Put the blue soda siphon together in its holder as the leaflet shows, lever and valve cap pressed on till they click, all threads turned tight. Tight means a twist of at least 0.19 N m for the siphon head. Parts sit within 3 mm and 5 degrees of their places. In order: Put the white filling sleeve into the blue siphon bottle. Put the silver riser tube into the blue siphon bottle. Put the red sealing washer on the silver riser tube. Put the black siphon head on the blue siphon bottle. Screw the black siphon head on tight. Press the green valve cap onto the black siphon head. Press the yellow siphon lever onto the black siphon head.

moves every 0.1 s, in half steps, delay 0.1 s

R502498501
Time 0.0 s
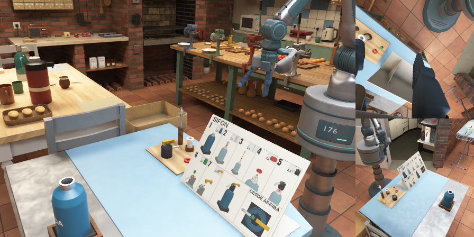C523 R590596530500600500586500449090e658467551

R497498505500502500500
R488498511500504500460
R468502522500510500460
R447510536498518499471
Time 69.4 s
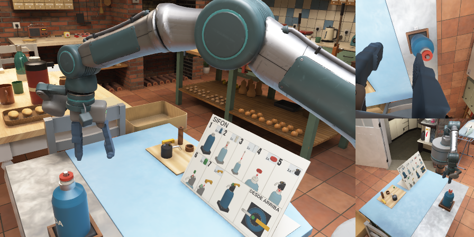C523 R444604415492600499401492485064e533515372

B429492513
B427492513
B427492514
B427492514
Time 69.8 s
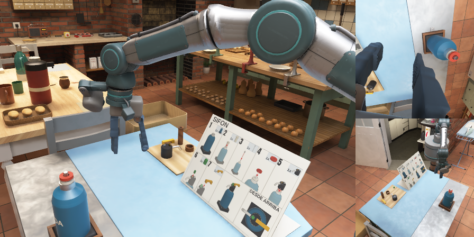C523 R464604424492600498402492481064e551515382

B428492513
B429492513
B431492513
B434492512
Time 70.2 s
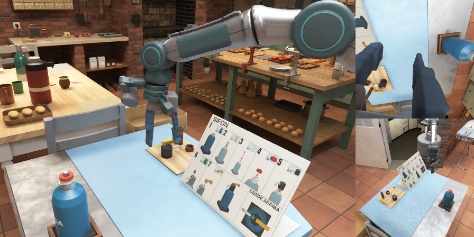C523 R486604435492600498403492477064e575515397

B438493511
B441494511
B446494510
B451494509
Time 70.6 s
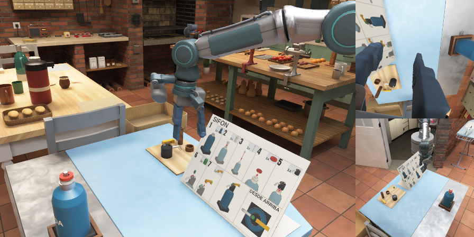C523 R505605446492600498404492474064e595515411

B456495508
B462496507
B469497506
B475497505
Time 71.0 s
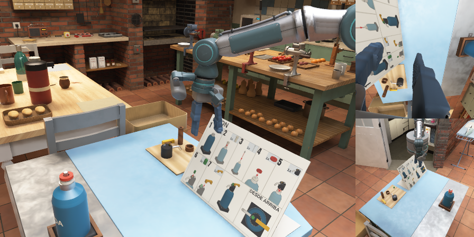C523 R518605454492600498404492472064e609515421

B482498504
B489499502
B495499501
B497496501
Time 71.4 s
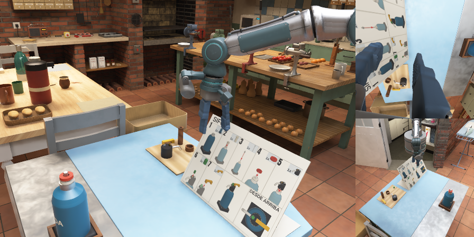C523 R524604458492600497405492471064e615515426

B495489502
B491480504
B488472506
B485465507
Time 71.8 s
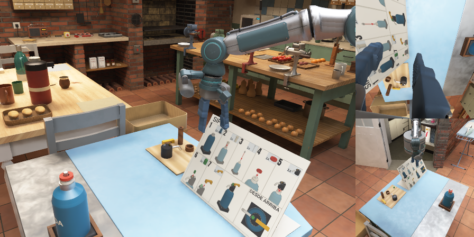C523 R523604461492600498405492470064e615515430

B481458508
B478452509
B477447511
B475442512
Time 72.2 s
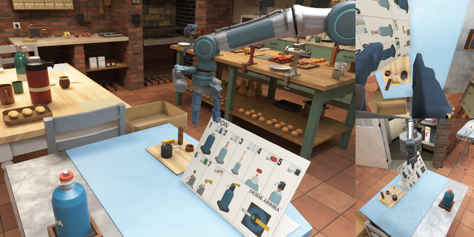C523 R518604476492600497406492468064e610515447

B473438512
B472436512
B472436512
B472436513
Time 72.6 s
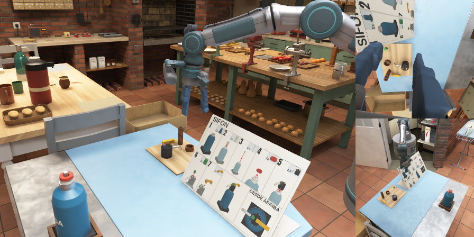C523 R508605499492600497407492464064e600515477

B472437513
B473439512
B474442511
R504496499 B476447510
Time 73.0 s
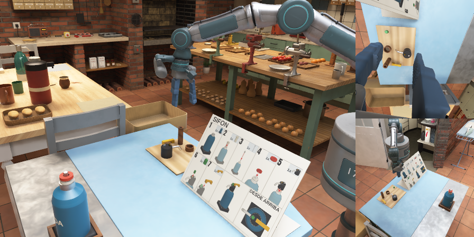C523 R499604518493600497408492461064e594515495

B479452509
B482458508
B484465507
B487473506
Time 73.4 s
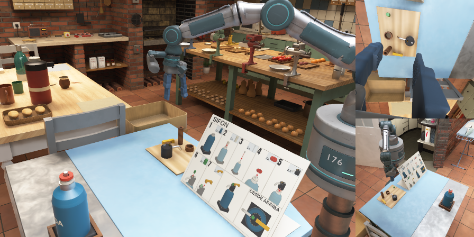C523 R490604536493600496410492458064e585515518

B491481504
B495489502
hold
hold
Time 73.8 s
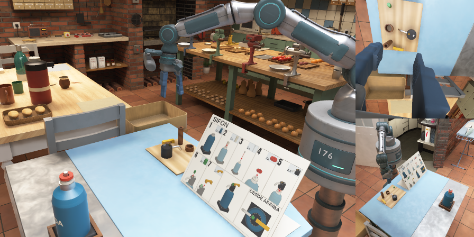C523 R488604542493600496410492457064e583515523

hold
hold
hold
hold
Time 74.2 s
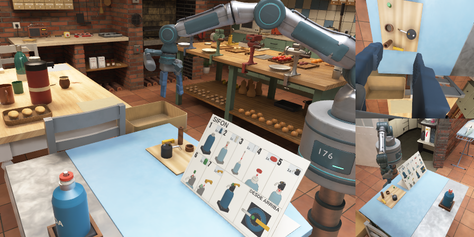C523 R488604542493600496410492457064e583515523

hold
R504506501500506500500
R504518501500514500500
R507536502500528500500
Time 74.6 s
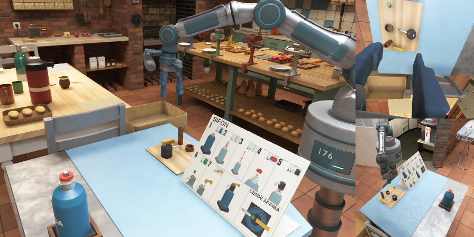C523 R488606542493600497409492460064e583516523

R507548504501544498500
R509564504501566498500
R509574504500584498500
R507576504499592496500
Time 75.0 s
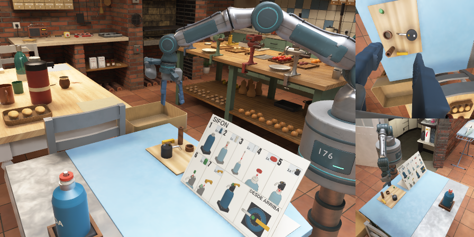C523 R489616542494600499401494490064e581519523

R508576506499596496500
R507576504499598496500
R509574502497598497500
R509574502498596499500
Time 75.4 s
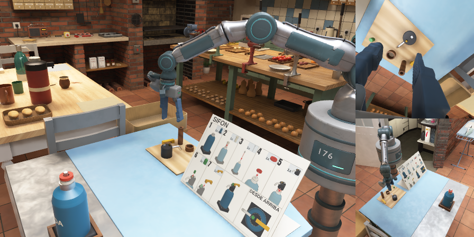C523 R490633543497600502418497558064e577529524

R507574502498590499500
R507568502498574499500
R504558501498556500500
R504540501498536500500
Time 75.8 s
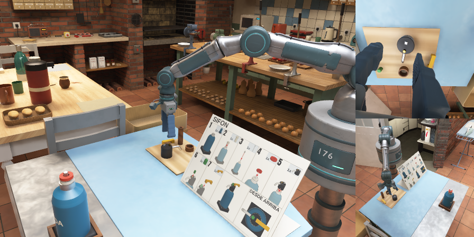C523 R490651544500600501475499597064e574543525

R504524499498520500500
hold
R504498499500502502500
R504496501
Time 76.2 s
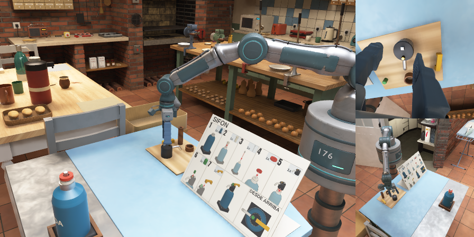C523 R491656544500600500488500599064e573546525

hold
hold
hold
R503508497500502500500
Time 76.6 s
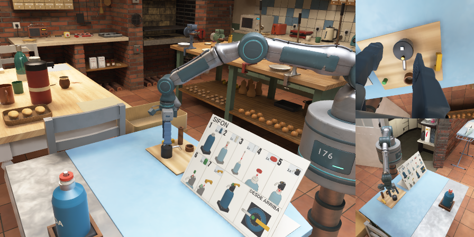C523 R491656544500600500488500599064e573546525

R505520497500504500500
R505534497500504500500
R506540499
R506540499
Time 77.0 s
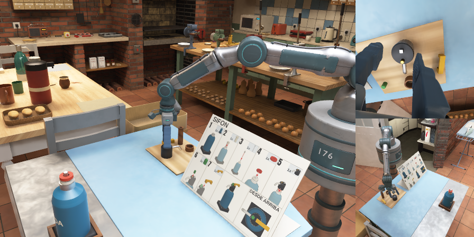C523 R491663544500600500491500600064e572551525

R503534497
R503524497
R503516495500500500479
hold
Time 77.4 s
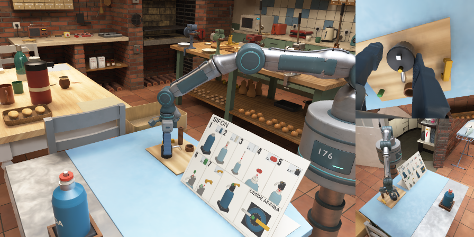C523 R491670543500600500491500600064e572556525

hold
R504498501
R504496501
R504486499
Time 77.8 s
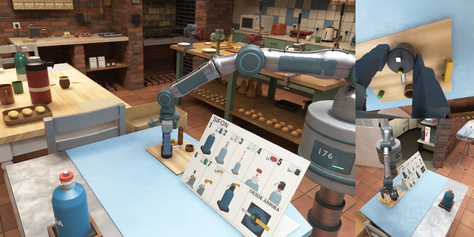C523 R491670543500600500491500600052e572557525

R504470499500496502500
R504452499500478500500
R504436501500454500500
R502426501500428500500
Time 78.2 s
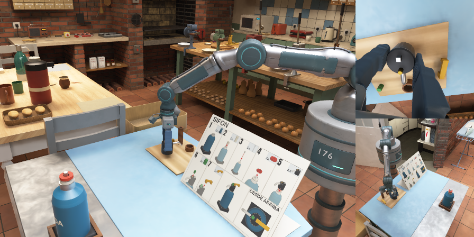C523 R491662543500600500474500596052e573549525

R501420504500410500500
R499422506500402500500
R499426506500398500500
R500428508500396500500
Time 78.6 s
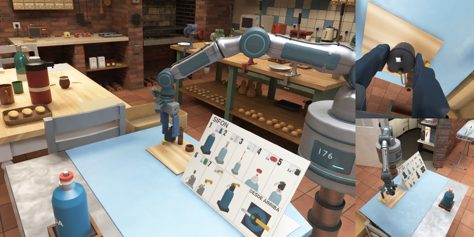C523 R490648544500600500423500564052e574541525

R498430509502394500500
R499434511500394500500
R499436511500394500500
R501438512500394500500
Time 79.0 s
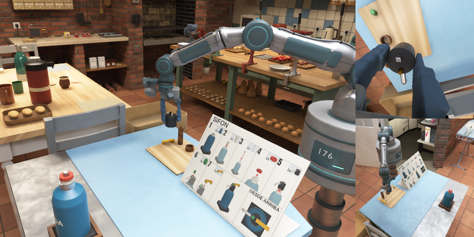C523 R489634546500600500401500490052e576534525

R501436512500394500500
R503436512500394500500
R503434514500394500500
R505432513500394500500
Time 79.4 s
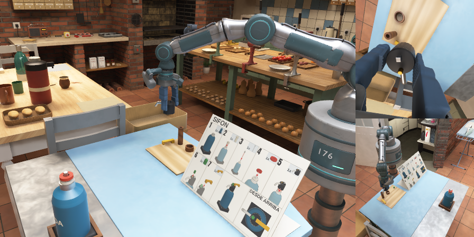C523 R489619549500600500446500416052e578527526

R509432512500394500500
R517428512500396500500
R527428510500400500500
R534434504500414500500
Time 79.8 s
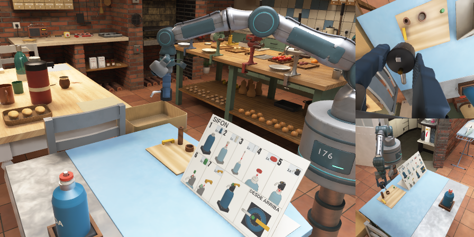C523 R490606552499600500511500401052e581522527

R538448497502432500500
R533470494501456498500
R523488492500474498500
R514498497
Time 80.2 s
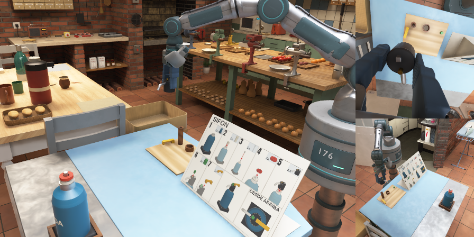C523 R497598551500600500553500415052e586510526

R506498499500496500500
hold
R504496499
hold
B502504499
